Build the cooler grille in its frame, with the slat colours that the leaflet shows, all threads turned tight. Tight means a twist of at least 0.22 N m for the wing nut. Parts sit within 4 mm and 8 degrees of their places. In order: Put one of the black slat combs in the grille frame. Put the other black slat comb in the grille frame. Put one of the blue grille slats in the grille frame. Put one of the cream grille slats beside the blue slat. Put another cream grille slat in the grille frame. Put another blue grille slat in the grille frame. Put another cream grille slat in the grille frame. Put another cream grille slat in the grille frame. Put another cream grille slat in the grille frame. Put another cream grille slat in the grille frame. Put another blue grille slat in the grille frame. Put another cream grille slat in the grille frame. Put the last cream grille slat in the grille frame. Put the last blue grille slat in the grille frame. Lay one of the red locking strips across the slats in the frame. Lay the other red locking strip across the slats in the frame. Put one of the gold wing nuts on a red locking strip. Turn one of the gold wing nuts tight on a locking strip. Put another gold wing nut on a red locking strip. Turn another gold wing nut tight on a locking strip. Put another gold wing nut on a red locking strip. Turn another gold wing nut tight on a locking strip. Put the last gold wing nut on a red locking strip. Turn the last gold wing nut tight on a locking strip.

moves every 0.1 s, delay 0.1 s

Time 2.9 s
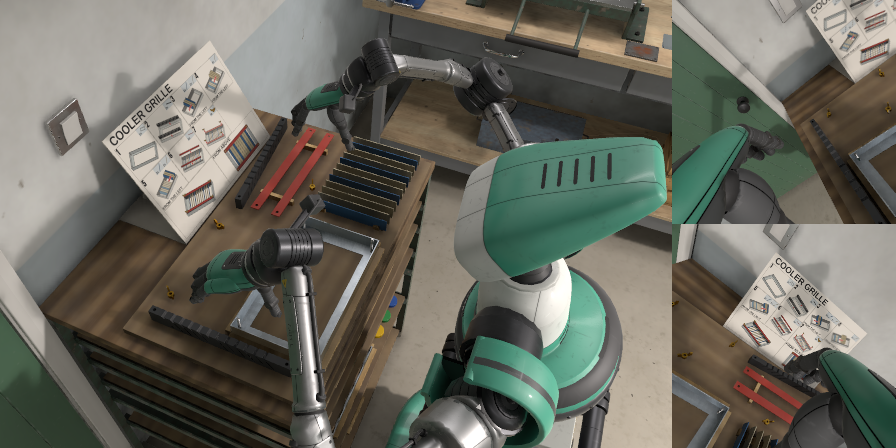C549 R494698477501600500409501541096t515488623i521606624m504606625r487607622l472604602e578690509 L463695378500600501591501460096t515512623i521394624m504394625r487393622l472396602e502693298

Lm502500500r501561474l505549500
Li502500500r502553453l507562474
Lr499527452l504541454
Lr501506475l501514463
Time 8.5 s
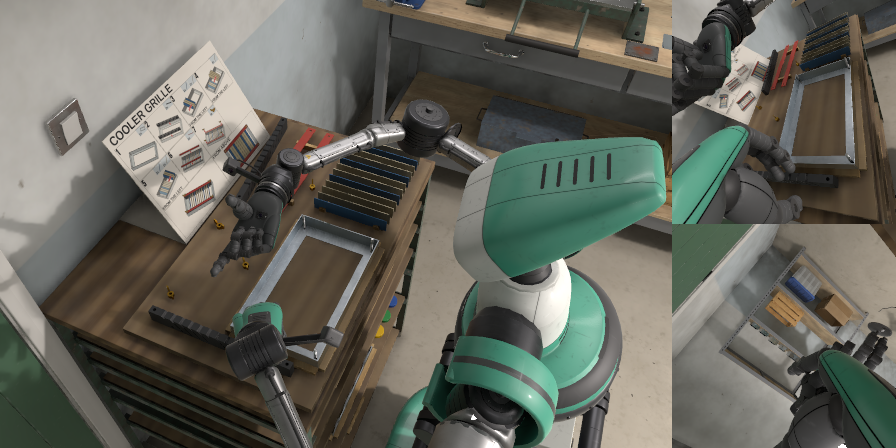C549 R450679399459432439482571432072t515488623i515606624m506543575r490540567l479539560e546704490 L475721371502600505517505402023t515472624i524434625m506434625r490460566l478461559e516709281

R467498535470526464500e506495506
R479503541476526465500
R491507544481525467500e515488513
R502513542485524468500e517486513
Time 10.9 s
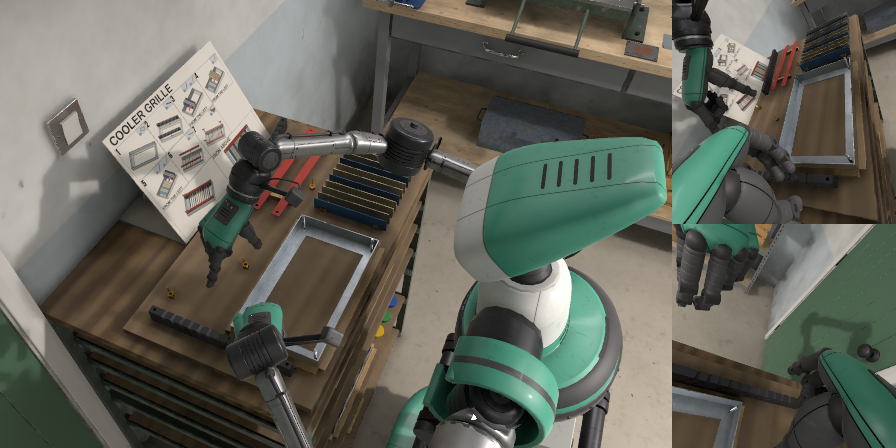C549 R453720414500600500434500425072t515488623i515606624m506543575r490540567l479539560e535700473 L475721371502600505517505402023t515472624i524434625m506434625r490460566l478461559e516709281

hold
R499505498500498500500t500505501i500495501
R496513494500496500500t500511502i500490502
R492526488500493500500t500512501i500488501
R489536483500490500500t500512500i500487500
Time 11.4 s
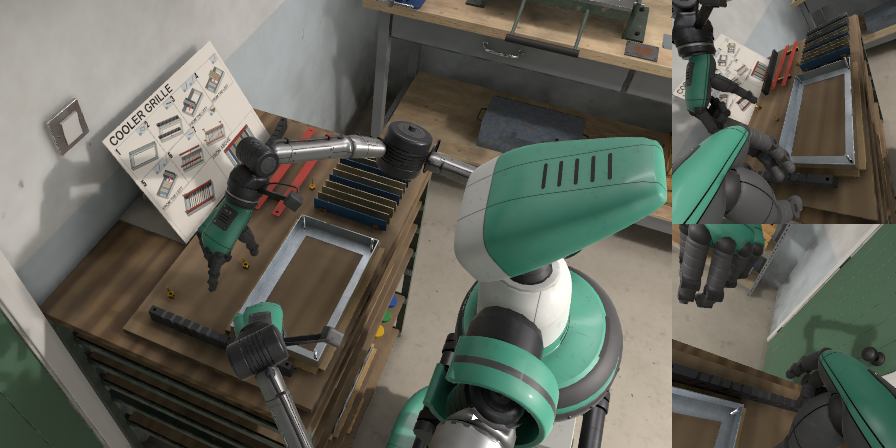C549 R452723413500600500437500423060t515496625i515598625m506543575r490540567l479539560e535701472 L475721371502600505517505402023t515472624i524434625m506434625r490460566l478461559e516709281

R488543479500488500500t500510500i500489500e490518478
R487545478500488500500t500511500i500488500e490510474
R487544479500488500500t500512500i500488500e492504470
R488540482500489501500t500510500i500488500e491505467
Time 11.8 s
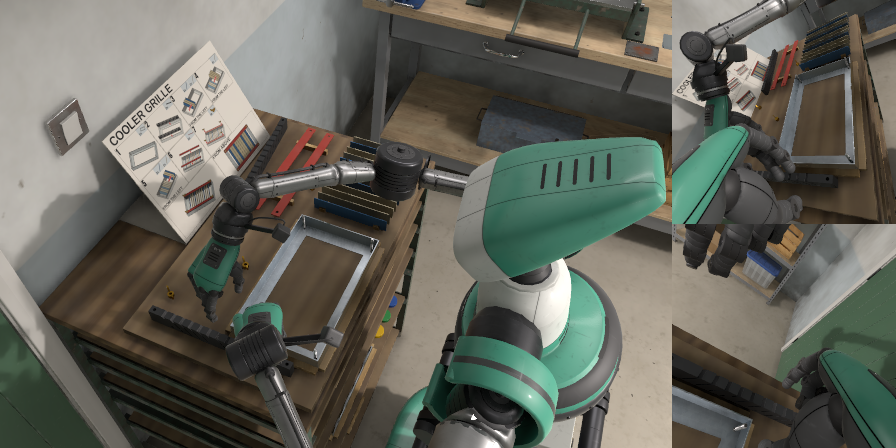C549 R447741404501600500450500413037t515510625i515581626m506543575r490540567l479539560e531708463 L475721371502600505517505402023t515472624i524434625m506434625r490460566l478461559e516709281

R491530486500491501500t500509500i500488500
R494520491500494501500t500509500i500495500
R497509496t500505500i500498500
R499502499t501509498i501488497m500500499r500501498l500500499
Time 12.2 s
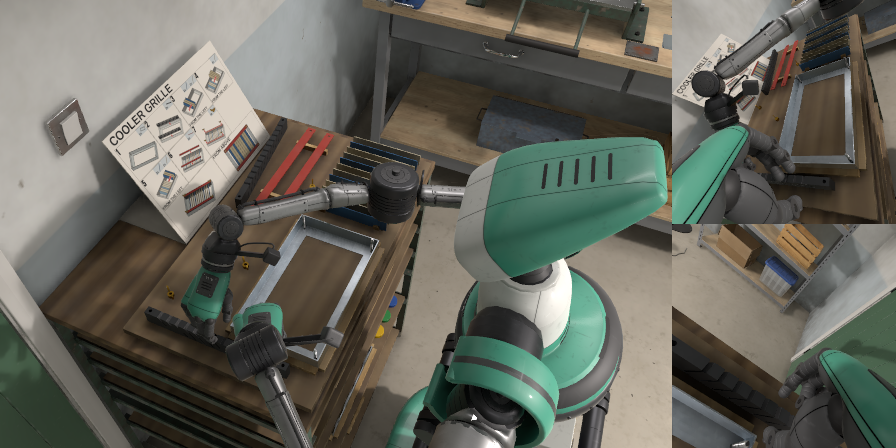C549 R443752399500600500460500408020t515522625i516570626m506543574r490540567l479539560e528710450 L475721371502600505517505402023t515472624i524434625m506434625r490460566l478461559e517708281

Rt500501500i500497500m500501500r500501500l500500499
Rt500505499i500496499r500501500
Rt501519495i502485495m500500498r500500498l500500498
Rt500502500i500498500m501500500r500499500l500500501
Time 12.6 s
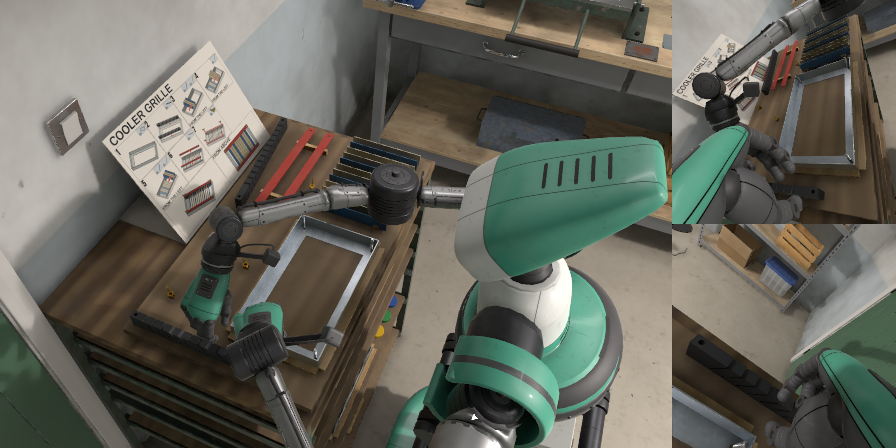C549 R443752399500600500460500408005t516532623i517560623m506544574r490541565l479539558e528711450 L475721371502600505517505402023t515472624i524434625m506434625r490460566l478461559e517708281

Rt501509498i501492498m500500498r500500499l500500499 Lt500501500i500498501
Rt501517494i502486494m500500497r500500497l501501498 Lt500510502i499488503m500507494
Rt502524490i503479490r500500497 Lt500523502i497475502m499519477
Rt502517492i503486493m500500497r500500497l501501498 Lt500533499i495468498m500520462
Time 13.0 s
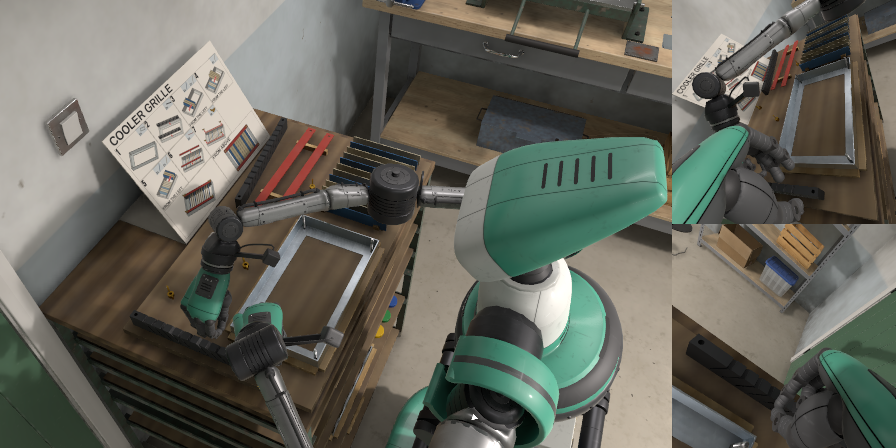C549 R443752399500600500460500408000t516542621i518551621m506544570r490540563l479540557e528711450 L475721371502600505517505402036t515483626i523420628m506445616r490460566l478461559e517708281

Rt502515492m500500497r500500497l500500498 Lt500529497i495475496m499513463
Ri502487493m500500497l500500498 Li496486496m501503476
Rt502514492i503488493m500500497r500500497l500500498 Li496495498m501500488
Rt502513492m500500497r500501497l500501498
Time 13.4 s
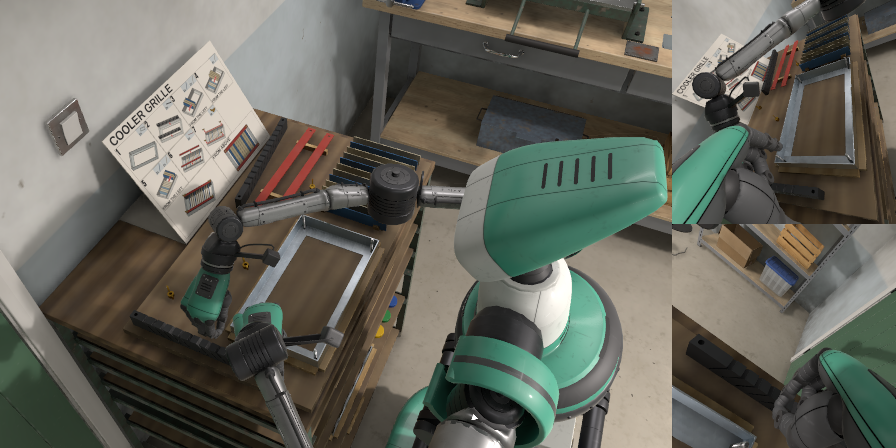C549 R443752399500600500460500408000t516542620i518552621m506544567r490540560l479540554e528711450 L475721371502600505517505402069t515511623i517396625m506457578r490460566l478461559e517708281

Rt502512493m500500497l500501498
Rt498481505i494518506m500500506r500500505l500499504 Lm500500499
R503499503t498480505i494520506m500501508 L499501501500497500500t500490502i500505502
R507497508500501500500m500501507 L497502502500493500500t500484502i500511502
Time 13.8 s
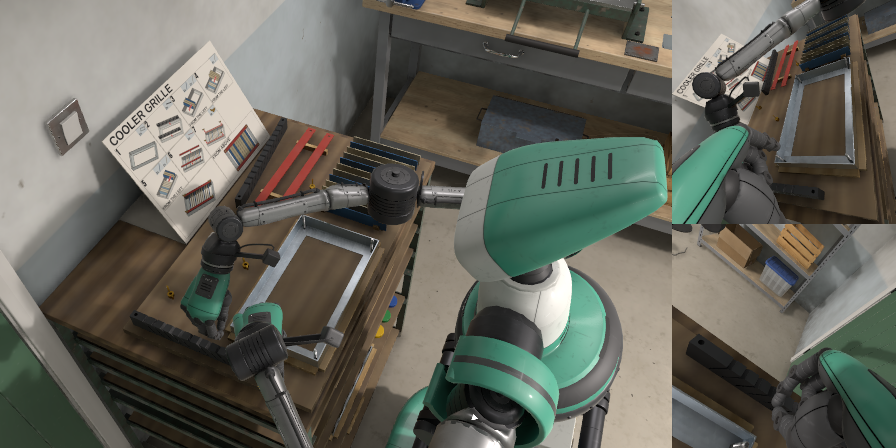C549 R444752399500600500460500408009t515530623i518564626m506544570r490540562l478540556e528711451 L475721371502600505518505402068t515510624i515395624m506456574r490460566l478461559e517708281

R514493518500503500500t500493501i497505500m500500504r500500502l500500502 L493506505499486500500t500485501i500511501
R524489530500505500500t500499501r500500502l500500502 L488509508499477500500t500490500i500512500
R532487539500506499500r500500502e523493565 L484512511499470501500t500491500i500511500
R536486542500507499500t500501500i499499500 L482513512499467501500t500489500i500512500
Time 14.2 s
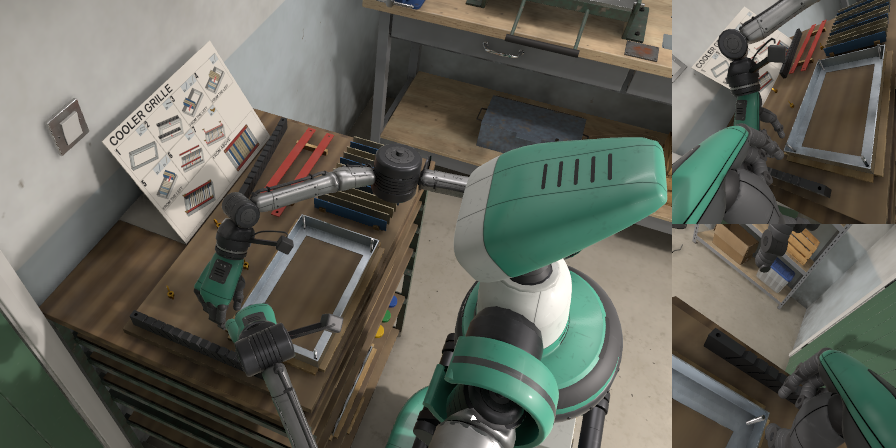C549 R451749408500600500456500410018t514524624i516569626m506544574r490540565l478540558e531711465 L471724373502600505541504409045t515494625i515410625m506456574r490460566l478461559e517709281

R537486543500507499500t500501500 L482514512499466501500t500489500i500511500
R537486543500507500500t500501500l501499501 L481514512499466501500t500491500i500511500
R536486543500507499500e538494545 L481514512499465501500t500492500i500512500e481493515
R536486543500507499500t500501500e540493540 L481514512499465501500t500491500i500505500
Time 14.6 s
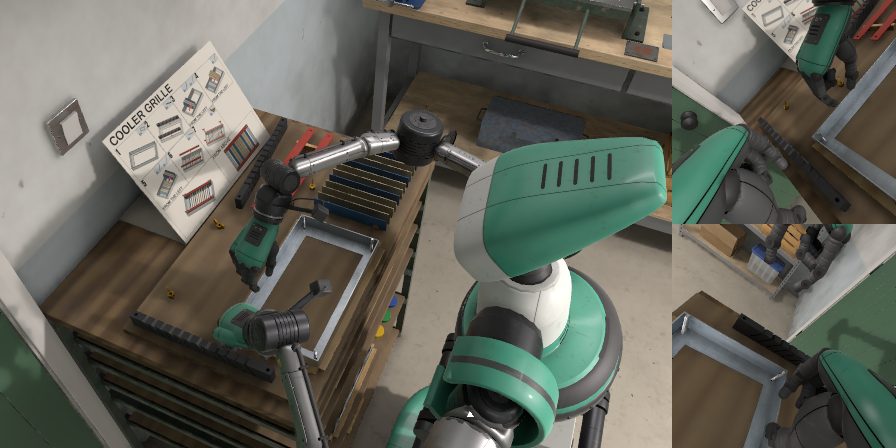C549 R465744425499600500447500415016t515525624i515569626m506544574r490540566l479539560e544708489 L463730378499600504578503438025t515481625i515425626m506456574r490460566l478461559e512708284

R536486543500507499500e541494535 L481513511499465501500t500496500i500506500
R536486543500507499500e544496532 L482514512499466500500t500499499i500502499
R536486544500507499500e545497528 L482514512499466500500t501492498i501511498m500500499r500500499
R536486544500507499500e545500524 L481514512499465500500t500498500i500502500m501500500r500500501
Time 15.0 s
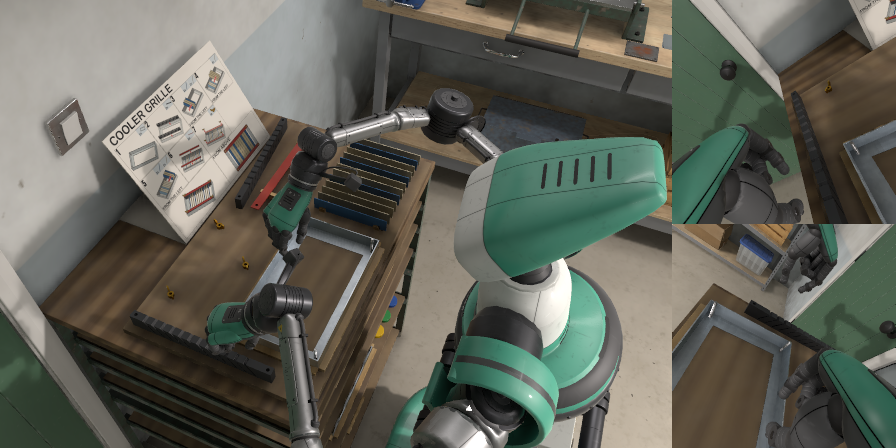C549 R482738445500600500438500422016t515525624i515569626m506544574r490540566l479539560e566706507 L454736383498600503599502487014t515474624i516433625m506457574r490460565l478461559e499705297

R536485543500507499500e548500521 L481514512499465500500t500491498i500507498m500500499r500500499
R536486543500507499500e548500517 L481514512499466500500t499502501i499497501m500500501r500500501
R536486544500507500500e548500513 L482514511499466500500
R536485544500507500500e549502510 L482514511499466500500
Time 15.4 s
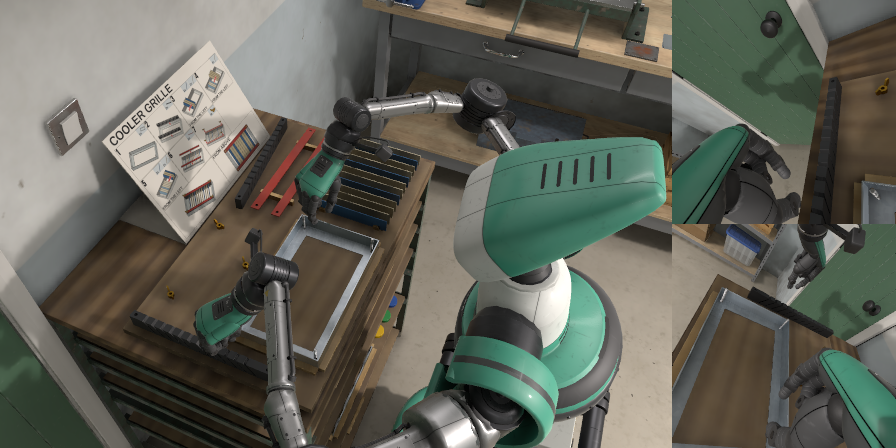C549 R495734460500600500431500428016t515526624i515569626m506544574r490540566l479539560e580706513 L447741388498600501595501530009t515471624i515435625m506457574r490460566l478461559e492703309

R536485543500507499500e547501506 L482515512499466500500t500502500e486494545
R536486543500507499500 L481515512499466500500e490487547
R536486543500507499500 L481513511500466500500e495482545
R535487542500506500500 L482512510500467500500e498484546
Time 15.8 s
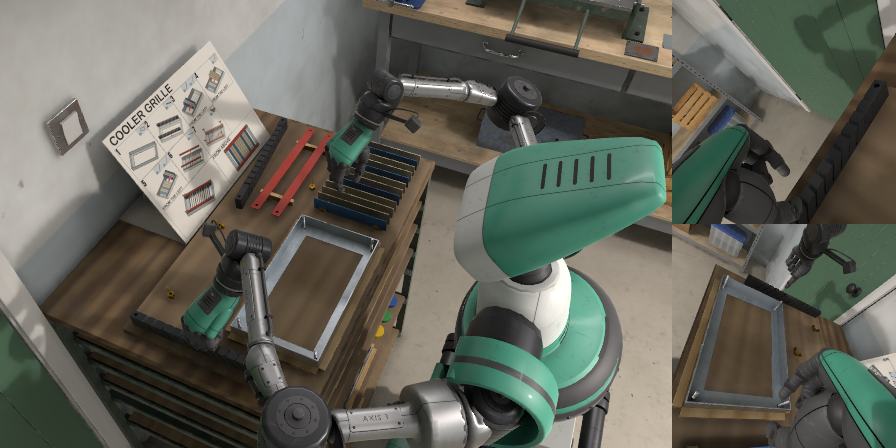C549 R511728480500600500423500436016t515526624i515569626m506544574r490540566l479539560e605707516 L438749393500600500566500575014t515474624i515433626m506457575r490460566l478461559e485699332

R529488535500505500500 L485509509500473500500e501486540
R520492524500504499500 L490507506500481500500e502491529
R511495513 L493504503501489501500e502494516
R504497505
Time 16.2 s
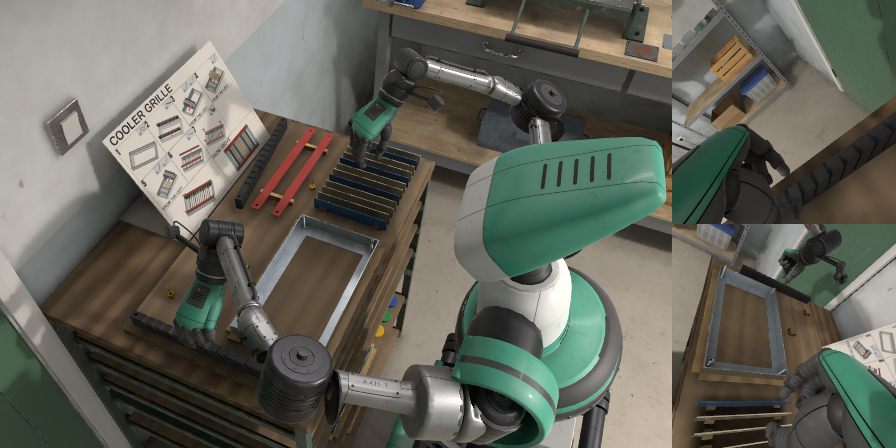C549 R520724491500600499419499441016t515526624i515569626m506544574r490540566l479539560e614708515 L434752396500600500541500591014t515474624i515433626m506457575r490460566l478461559e485695345

L499500499500499500500
L501501499
hold
hold
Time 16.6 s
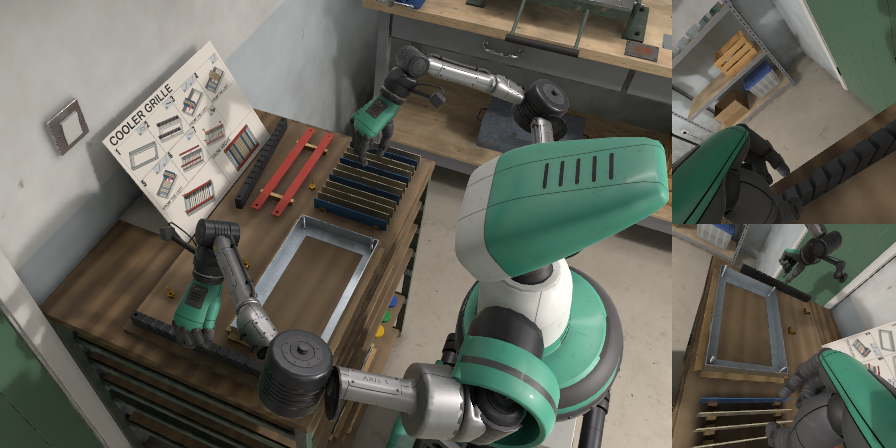C549 R521724491500600499420500441016t515526624i515569626m506544574r490540566l479539560e615708515 L434752396500600500540500592014t515474624i515433626m506457575r490460566l478461559e485695346

R500499500
hold
R500498500 L500499499
hold
hold
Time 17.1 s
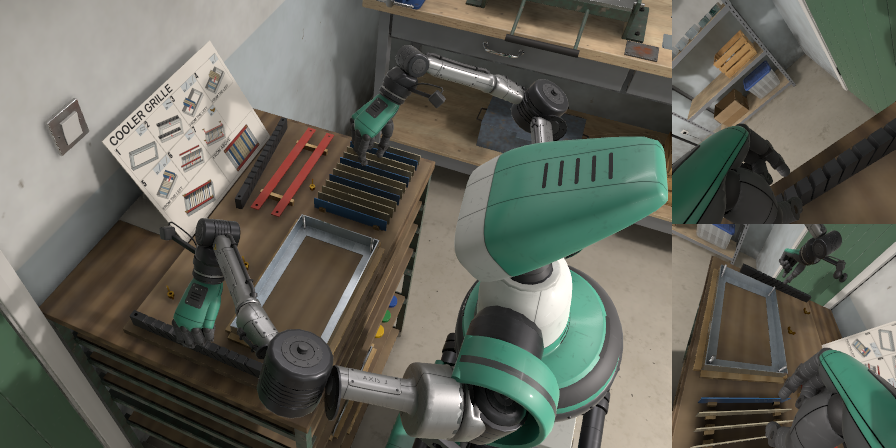C549 R521724492500600499420500441016t515526624i515569626m506544574r490540566l479539560e614707515 L434752396500600500540500592014t515474624i515433626m506457575r490460566l478461559e485695346

L500499500
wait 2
L500501500
L500503500
L500507499
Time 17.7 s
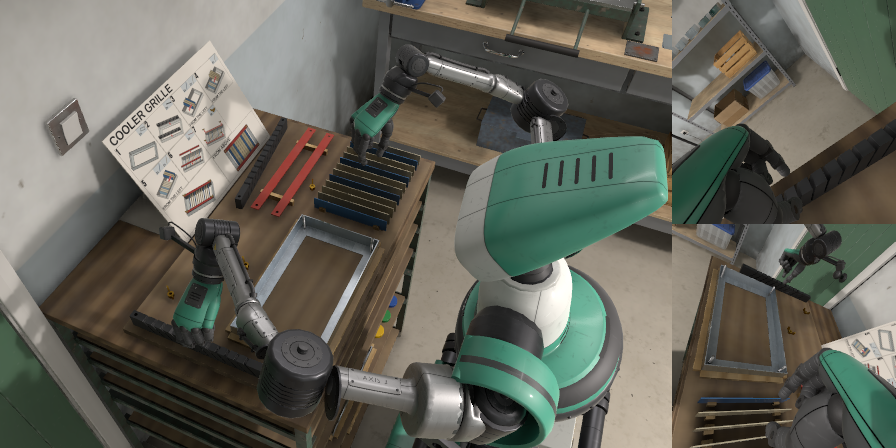C549 R521723492500600499420500441016t515526624i515569626m506544574r490540566l479539560e614707515 L433752396500600500540500592014t515474624i515433626m506457575r490460566l478461559e485695346

L501510499
L501512500501500500500
L500511500t500497500i500504500
L500508500t500494500i500506500
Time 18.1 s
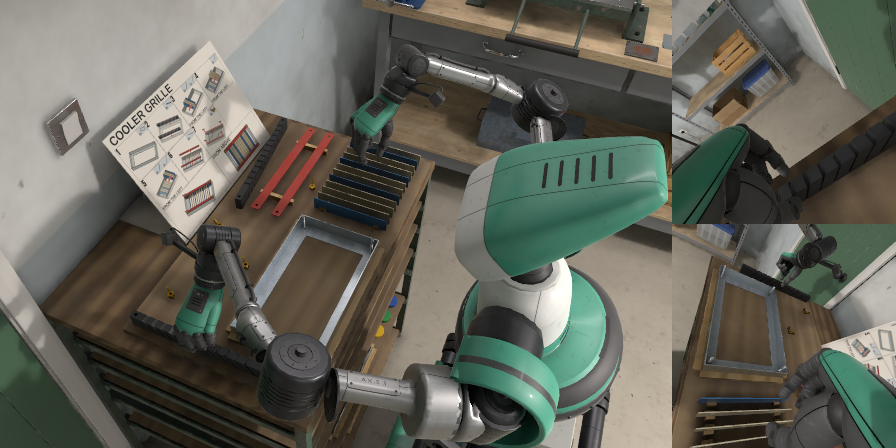C549 R521724492500600499420500441016t515526624i515569626m506544574r490540566l479539560e614707515 L433757396500600501540499592013t515473624i515434626m506457575r490460566l478461559e485697345

L500504500i500506500
Lt500495500i501506500
L500500500t500495500i501506500
Lt501497499i501505499
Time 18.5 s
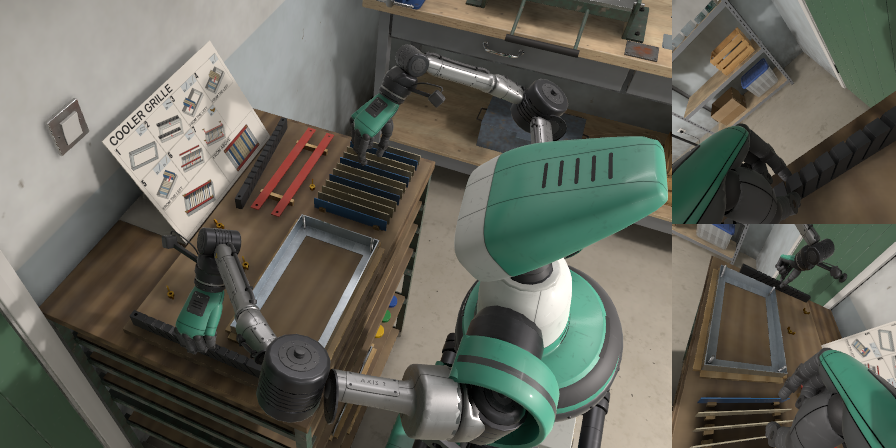C549 R521723492500600499420500441016t515526624i515569626m506544574r490540566l479539560e614707515 L433758396500600501540499592005t515468625i516440626m506457575r490460566l478461559e485697345

Lt501489496i502511495m500500497r500499498l501500498
Lt502482493i503518492r500500497
Lt502480493i503519492m500500497r500500497l501500497
L501497500500501500500m500500497r500500497
